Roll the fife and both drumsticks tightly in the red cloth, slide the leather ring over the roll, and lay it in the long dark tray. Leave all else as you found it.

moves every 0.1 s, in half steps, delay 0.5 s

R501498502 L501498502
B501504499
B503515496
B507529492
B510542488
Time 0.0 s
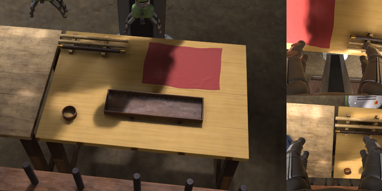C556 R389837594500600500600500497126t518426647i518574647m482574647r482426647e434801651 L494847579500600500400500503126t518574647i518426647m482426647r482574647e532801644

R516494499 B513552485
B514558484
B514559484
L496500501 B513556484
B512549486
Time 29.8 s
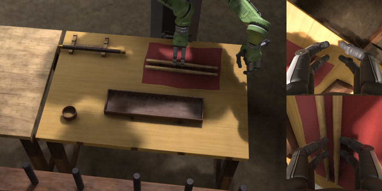C556 R535890565494589455511545589023t518480646i518520646m482520646r482480646e485827648 L609874545500600500545500411022t518519647i518481646m482481647r482519647e587817619

R496470506
R481460506
R458456506
R430464505
R403482505
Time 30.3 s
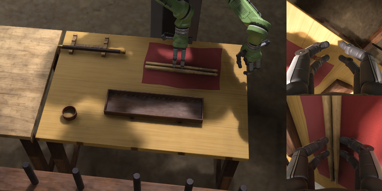C556 R535888563494589455511545589024t518480646i518520646m482520646r482480646e486827647 L609874545500600500545500411022t518519647i518481646m482481647r482519647e587817619

R385494503
R378504501
R377506499
R377508499
R378506501501500502500
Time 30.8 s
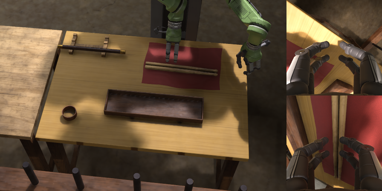C556 R524879563495589455511545589024t518480646i518520646m482520646r482480646e482826652 L609874545500600500545500411022t518519647i518481646m482481647r482519647e587817619

R377506503505500503500
R377504512515500501500
R378500520529500499500
R377496524539500497500
R378496526543500496500
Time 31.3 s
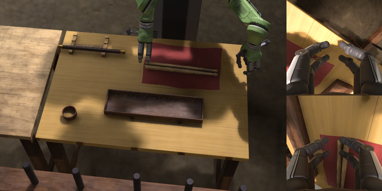C556 R489880563495590456511544589024t518480646i518520646m482520646r482480646e481824667 L609874545500600500545500411022t518519647i518481646m482481647r482519647e587817619

R383496529541500497500
R389496535537500498500
R404496547529500499500
R422498562
R441498564507500502500
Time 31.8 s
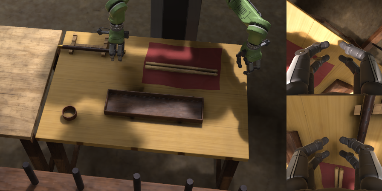C556 R461881568498597476511524596024t518480646i518520646m482520646r482480646e487824658 L609874545500600500545500411022t518519647i518481646m482481647r482519647e587817619

R459500554
R475500534
R488500515
hold
hold
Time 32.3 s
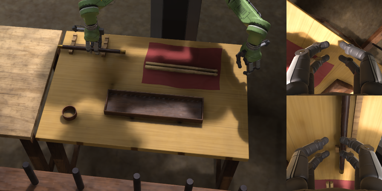C556 R434881582501600499511501599024t518480646i518520646m482520646r482480646e481821644 L609874545500600500545500411022t518519647i518481646m482481647r482519647e587817619

hold
hold
hold
R503498501
hold
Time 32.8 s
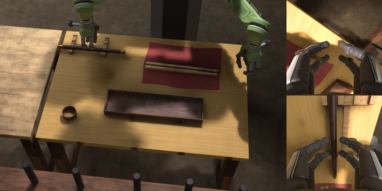C556 R431881586500600500511500599024t518480646i518520646m482520646r482480646e481821645 L609874545500600500545500411022t518519647i518481646m482481647r482519647e587817619

hold
R501500502
hold
hold
R501506502
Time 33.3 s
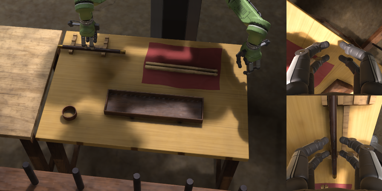C556 R431881586500600500511500599024t518480646i518520646m482520646r482480646e481821645 L609874545500600500545500411022t518519647i518481646m482481647r482519647e587817619

R500514500
R499522498500502500500
R499526498
R502526499
R501522502
R501516502
R500510500
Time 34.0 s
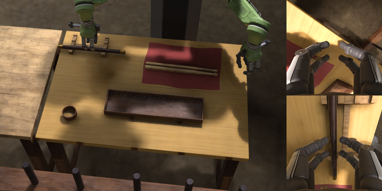C556 R431884586500600500511500599024t518480646i518520646m482520646r482480646e481822645 L609874545500600500545500411022t518519647i518481646m482481647r482519647e587817619

hold
hold
hold
Rt500505500i500496500m500496500r500504500 L498500501500502500500
R499500503 L495500497500504500500
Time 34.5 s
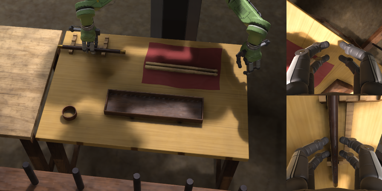C556 R431889586500600500512500599024t518480646i518520646m482520646r482480646e481823645 L609874545500600500545500411022t518519647i518481646m482481647r482519647e587817619

Rt500505500m500496500r500504500 L492502494500508500500
Rt500504500i500496500m500495500r500504500 L490504491500510500500
Rt500499500i500501500m500501500r500504500 L490504491500510500500
Rt500503499i500497499m500497499r500502499 L490502491498512501500
R501498502t500507497i500491497m500491496r500508497 L489504491498512501500
R501494502t500512495i500484494m500484493r500513494 L489504491500510500500
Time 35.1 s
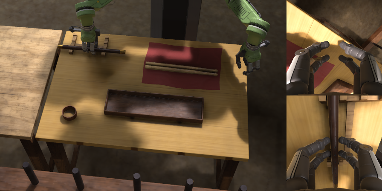C556 R431889586500600500512500599017t518484647i518517646m482517646r482483646e481823645 L608874544500600500543500410022t518519647i518481646m482481647r482519647e587817618

R500484500t500512495i500483493m500483493r500515493 L489502491500510500500
R499472498m500484494r500515494 L490502489500512500500
R503462489 L490504491500512500500
R506458473 L490504491498510501500
R523470454 L490502491498510501500
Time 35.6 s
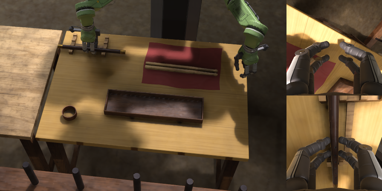C556 R431889586500600500512500599015t518485646i518516646m482516646r482485646e481823645 L605875542500600500534500406022t518519647i518481646m482481647r482519647e587817617

R543486439 L490502491500512500500
R571498440 L489504491500512500500
R590502449 L489504491500510500500
R606504463 L490504491500510500500
R614502468 L490502491498512501500
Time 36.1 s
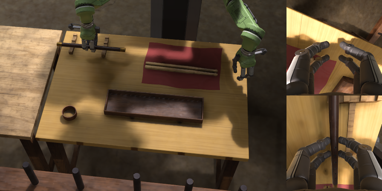C556 R433881580499600500512500599014t518486646i518515646m482515646r482486646e479821642 L602877538500600500524500403022t518519647i518481646m482481647r482519647e587816614

R618504473 L490504491498512501500
R616504476 L489502491500510500500
R616502482 L490502491500510500500
R617502490499502496500 L491502492500508500500
R617504503 L495502497
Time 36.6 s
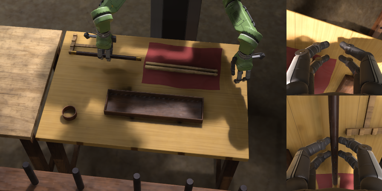C556 R457881567499600501512500599014t518486646i518515646m482515646r482486646e481822640 L600878535500600500513500401022t518519647i518481646m482481647r482519647e586816611

R616506514 L498498501498502501500
R618506519
R618504519 L501498502
R619504521
R618506519
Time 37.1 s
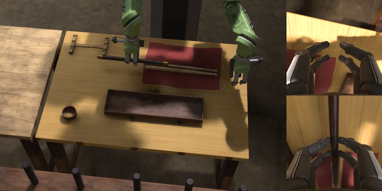C556 R488882563499600500513500599014t518486646i518515646m482515646r482486646e484823640 L597879533500600500506500400022t518519647i518481646m482481647r482519647e586816609

R616506520
R612506519
R590514516
R561522511
R529528505
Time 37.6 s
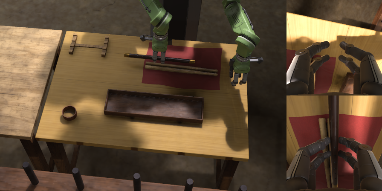C556 R519884568499600500513500599014t518486646i518515646m482515646r482486646e488824638 L597879533499600500505500400022t518519647i518481646m482481647r482519647e586816609

R509528501
R498520501
R497510503
R499504503
hold
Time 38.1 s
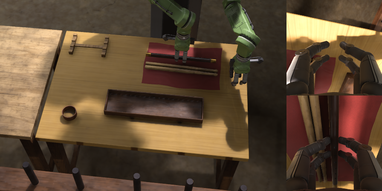C556 R539889571499600500512500599014t518486646i518515646m482515646r482486646e495825634 L598879533499600500505500400022t518519647i518481646m482481647r482519647e586816609

hold
R498498501
hold
hold
hold
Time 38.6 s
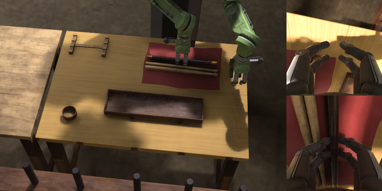C556 R539892571500600500513500599014t518486646i518515646m482515646r482486646e495825634 L597879533499600500505500400022t518519647i518481646m482481647r482519647e586816609

R496498501
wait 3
Rt500506498i500492497m500492497r500507497
Rt500499500i500499500m500499500r500501500
Ri500501500m500501500r500499500
Rt500499500i500502500m500502500r500499500
Rt500498500i500502500m500502500r500498500
Ri500502500
Rm500501500
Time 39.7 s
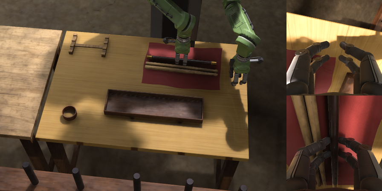C556 R539892571500600500513500599015t518485646i518516646m482516646r482485646e494825634 L597879533499600500505500400022t518519647i518481646m482481647r482519647e586816609

Ri500500499
Rt500499500i500500499r500499500
Ri500500501
Rt500499500i500501501r500499500
Rt500499500m500501500r500499500
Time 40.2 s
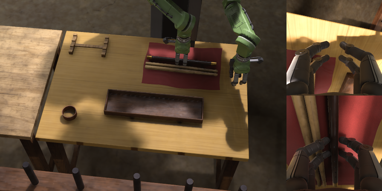C556 R539892571500600500513500599021t518482647i518519646m482518646r482482646e494825634 L597879533499600500505500400022t518519647i518481646m482481647r482519647e586816609

R499498503496500501500
R499496504488500502500r500499500
R500496506472500503500
R499494511456498506500
R499492511448500507500
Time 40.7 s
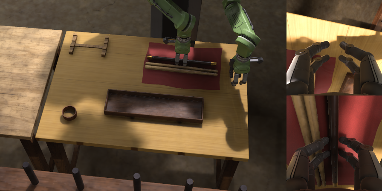C556 R539892571500600500513500599022t518481647i518519647m482519646r482481646e494825634 L597879533499600500505500400022t518519647i518481646m482481647r482519647e586816609

R498490507449500505500
R499492498461500503500
R498496488480500503500
R498500482
R496500482
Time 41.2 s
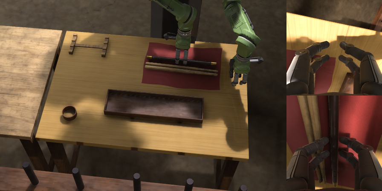C556 R539891571496596472512528595023t518481647i518519647m482519646r482481646e488827644 L597879533499600500505500400022t518519647i518481646m482481647r482519647e586816609

R496500489
R498496494
R499488498 L491500503500502500500
R499480504 L473502503500504500500
R494474500502500499500 L448508501500508500500
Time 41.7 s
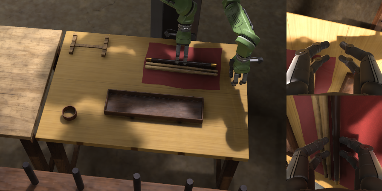C556 R538890568494589455511545589023t518481647i518519647m482519646r482481646e485828647 L597879533499600500505500400022t518519647i518481646m482481647r482519647e586816609

R482472489506500498500 L420514500499514498500
R461478471514500497500 L401520501500518500500
R439490449524500496500 L395520501500518500500
R423498435530500496500 L410516501500514500500
R416500431533500497500 L437512502500510500500
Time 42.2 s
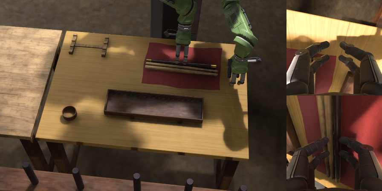C556 R538886567494589456511545589023t518481647i518519647m482519646r482481646e485828647 L592880533499600500502500400022t518519647i518481646m482481647r482519647e585816610

R416502431533500497500 L466506501
R418502431533500497500 L486502503499502503500
R427500438528500497500
R442500454523500499500
R463500472515500499500
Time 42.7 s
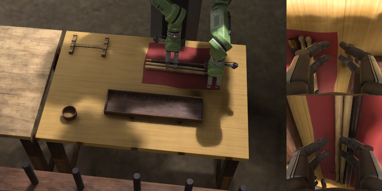C556 R524884556497596473512527596023t518481647i518519647m482519646r482481646e488826642 L570884533501600500489500401022t518519647i518481646m482481647r482519647e579817609

L501498502
hold
hold
hold
hold
